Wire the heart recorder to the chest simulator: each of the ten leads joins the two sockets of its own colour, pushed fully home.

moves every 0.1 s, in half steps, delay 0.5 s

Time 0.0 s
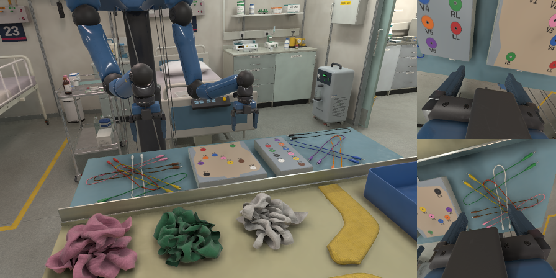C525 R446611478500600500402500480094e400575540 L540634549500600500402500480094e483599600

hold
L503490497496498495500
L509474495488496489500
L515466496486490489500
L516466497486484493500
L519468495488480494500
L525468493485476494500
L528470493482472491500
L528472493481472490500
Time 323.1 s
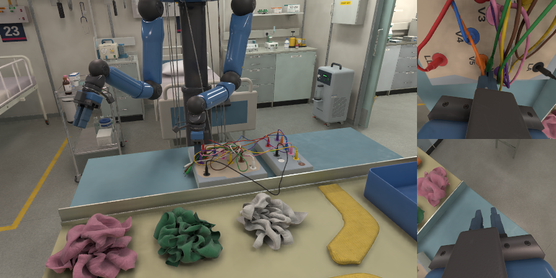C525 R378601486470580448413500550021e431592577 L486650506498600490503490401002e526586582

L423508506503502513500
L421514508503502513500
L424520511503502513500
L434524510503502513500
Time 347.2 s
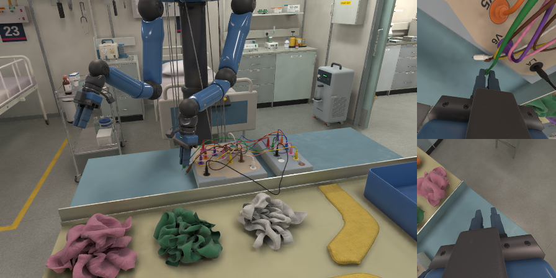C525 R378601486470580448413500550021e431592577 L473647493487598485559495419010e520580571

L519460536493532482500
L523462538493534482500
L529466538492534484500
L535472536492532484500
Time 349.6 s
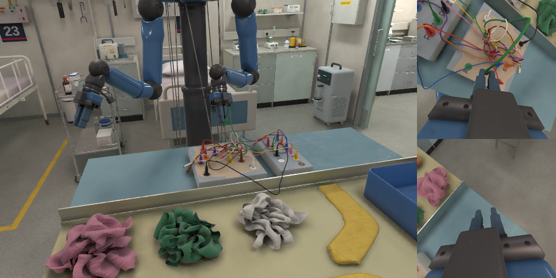C525 R378601486470580448413500550021e431592577 L517621536509584446413480455010e557590631

L497550497494526487500
L499538498495518491500
L498522501
hold
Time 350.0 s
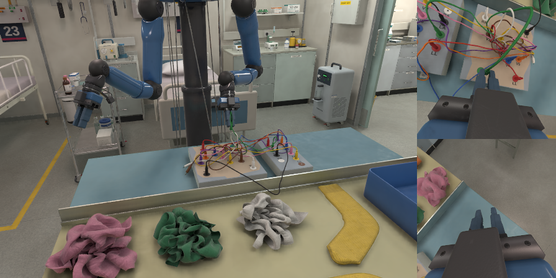C525 R378601486470580448413500550021e431592577 L524629541505579439403490480010e563585645

hold
hold
L502506499502500499500
L502514499502502499500
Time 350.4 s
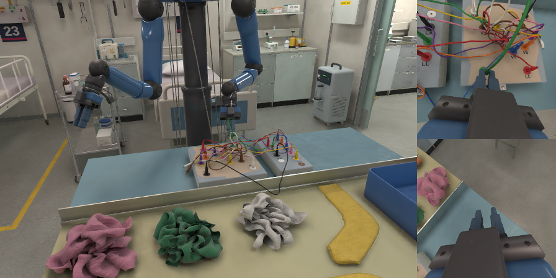C525 R378601486470580448413500550021e431592577 L524640541500576435400499500010e563583648

L500512500
L500508500
L500504500
hold
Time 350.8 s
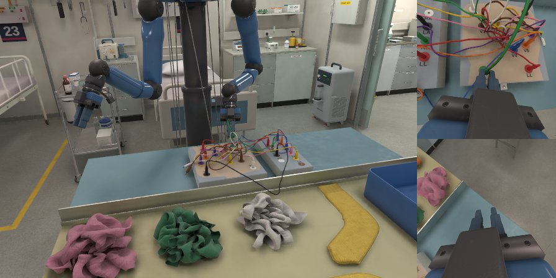C525 R378601486470580448413500550021e431592577 L524641541500576435400500500010e563583648

hold
L503500497
L509500492
L523500484
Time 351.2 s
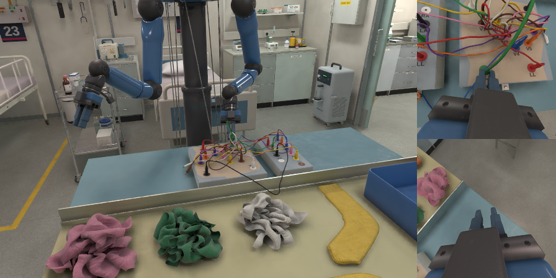C525 R378601486470580448413500550021e431592577 L524644541499577436400500501010e563584647

L534500475
L542500469
L543498467
L528498480
L506498495
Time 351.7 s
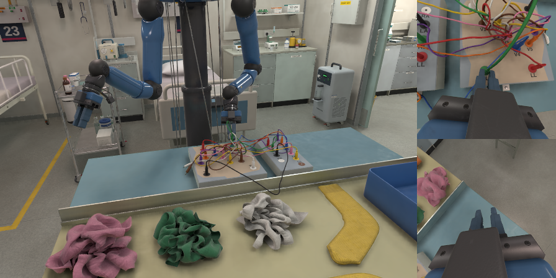C525 R378601486470580448413500550021e431592577 L525644540499577436400500501010e561584648

L483496511
L466496522
L461496524
L461496522
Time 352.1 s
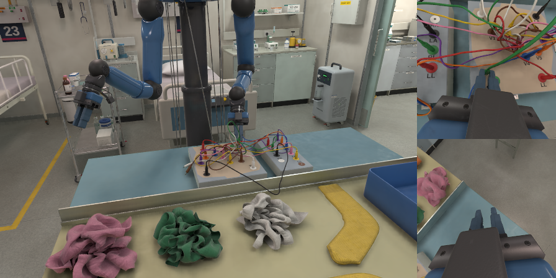C525 R378601486470580448413500550021e431592577 L534644534499577436400500501010e551585648

L475498513
hold
hold
hold
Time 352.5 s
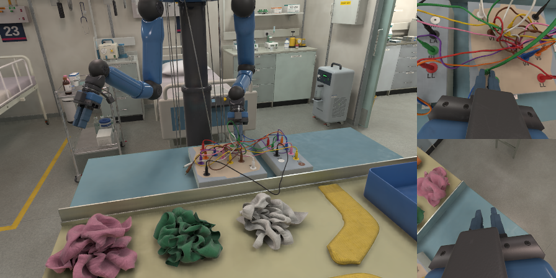C525 R378601486470580448413500550021e431592577 L531643535500577436400500501010e554585648

hold
hold
L501504502
L500510500
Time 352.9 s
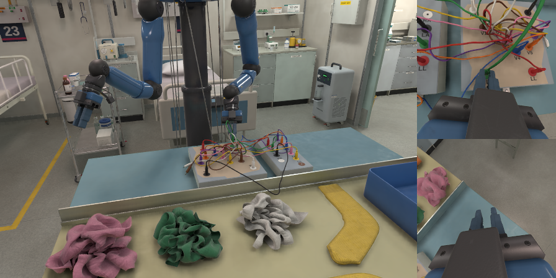C525 R378601486470580448413500550021e431592577 L526643538499577436400500501010e560584647

L500514500
L500514500
L501510502
hold
hold
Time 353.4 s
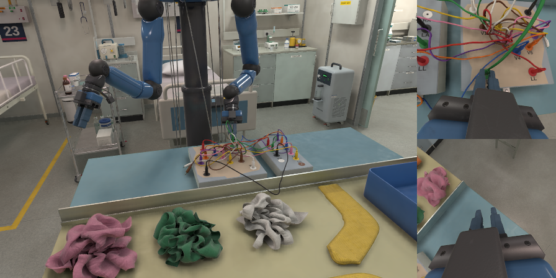C525 R378601486470580448413500550021e431592577 L526643538499577436400500501010e560584647

L501512502
L500518503504498499500
L500516503
L503518503506500501500
